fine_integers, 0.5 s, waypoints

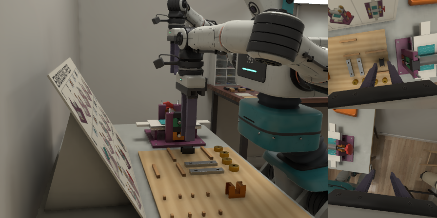R 314 -326 991, 0 0 -100, 1 -100 0, 60. L 373 122 861, 0 0 -100, 1 -100 0, 38. Base. Camera 602 976 1122, -18 -96 -21, -98 18 2
31383,-32634,99105,-31379,-135,59,5994,37302,12247,86140,-31411,-182,-22,3754,0,0,0

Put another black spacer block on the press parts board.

31387,-32619,99122,-31378,-136,58,5994,37606,7613,94315,-31411,-151,-18,3754,7,-1,-1
